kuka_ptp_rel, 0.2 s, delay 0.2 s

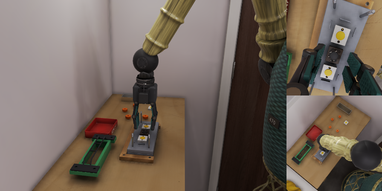R joints 154 -14 -1 127 28 -30 81, 579 -166 962, 0 0 -100, -98 19 0, 47. Torso joints 610. Camera 631 663 1364, -5 -94 -34, -100 5 1

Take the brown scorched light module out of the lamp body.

PTP_REL {A1 -0.73, A2 0.14, A3 0.08, A4 -0.06, A5 0.18, A6 0.69, A7 -0.15}
